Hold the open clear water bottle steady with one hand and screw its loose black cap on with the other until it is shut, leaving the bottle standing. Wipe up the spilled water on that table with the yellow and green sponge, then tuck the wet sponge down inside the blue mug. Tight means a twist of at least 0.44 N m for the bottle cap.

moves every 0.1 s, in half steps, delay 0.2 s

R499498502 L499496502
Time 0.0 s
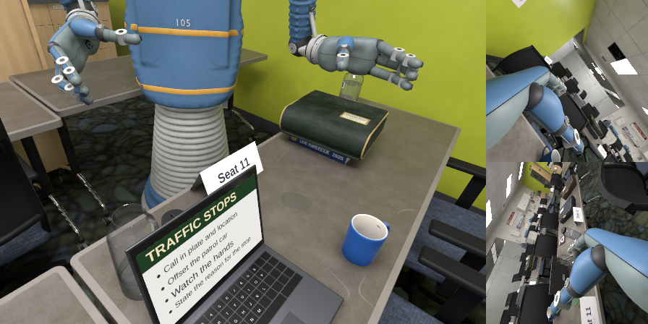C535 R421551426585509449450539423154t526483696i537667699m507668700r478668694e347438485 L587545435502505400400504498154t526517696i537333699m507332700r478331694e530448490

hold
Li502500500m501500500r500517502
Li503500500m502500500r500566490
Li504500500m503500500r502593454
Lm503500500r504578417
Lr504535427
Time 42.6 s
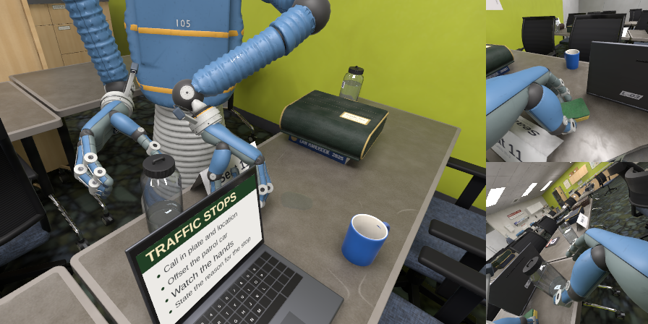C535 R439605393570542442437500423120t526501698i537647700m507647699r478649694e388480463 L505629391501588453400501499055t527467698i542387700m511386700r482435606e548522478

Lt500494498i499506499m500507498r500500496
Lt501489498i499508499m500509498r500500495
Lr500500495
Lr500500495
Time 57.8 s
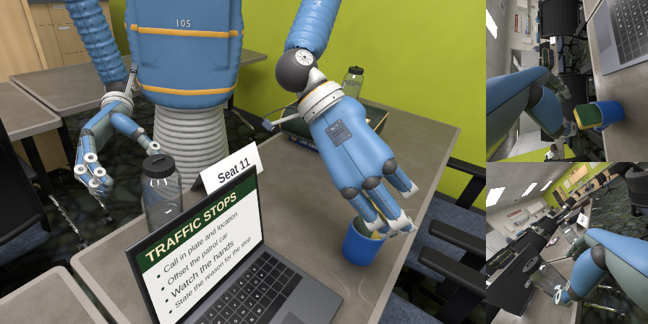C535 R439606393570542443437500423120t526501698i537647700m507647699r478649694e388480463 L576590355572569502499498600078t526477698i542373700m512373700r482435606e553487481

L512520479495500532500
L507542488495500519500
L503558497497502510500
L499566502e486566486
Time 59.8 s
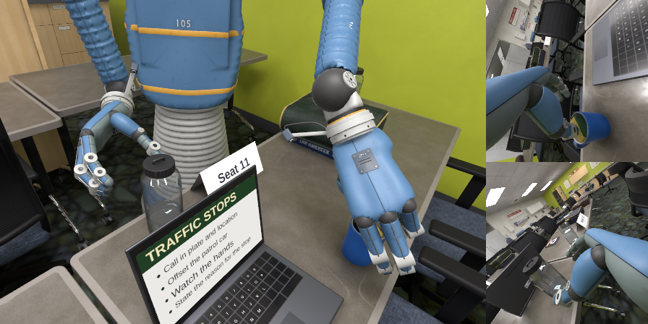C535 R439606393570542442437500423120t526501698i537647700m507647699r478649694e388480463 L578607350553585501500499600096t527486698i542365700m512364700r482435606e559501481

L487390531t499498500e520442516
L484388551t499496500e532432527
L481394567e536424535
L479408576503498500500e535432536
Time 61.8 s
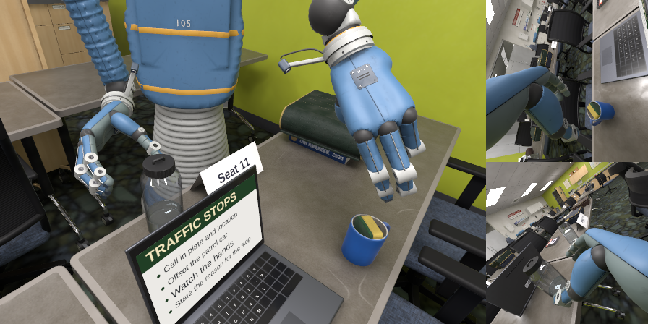C535 R439605393570542442437500423120t526501698i537647700m507647699r478649694e388480462 L573576367553585501499500600100t527488698i542363700m512362700r482435606e573472495

hold
hold
hold
hold
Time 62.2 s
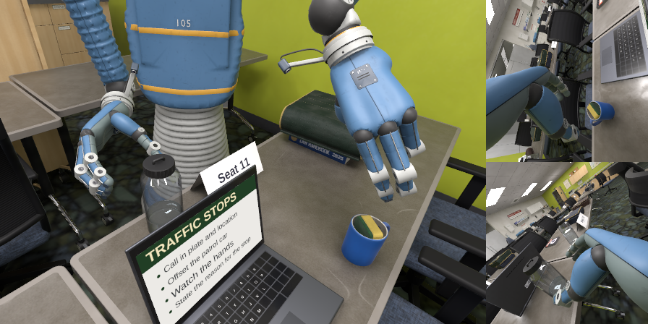C535 R439605393570542442437500423120t526501698i537647700m507647699r478649694e388480462 L573576367553585501499500600100t527488698i542363700m512362700r482435606e573472495

hold
hold
hold
hold
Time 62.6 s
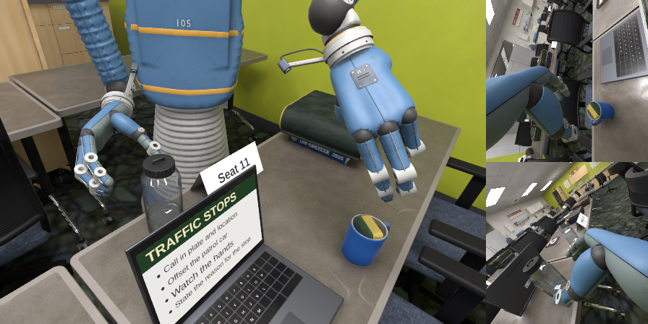C535 R439605393570542442437500423120t526501698i537647700m507647699r478649694e388480462 L573576367553585501499500600100t527488698i542363700m512362700r482435606e573472495

done
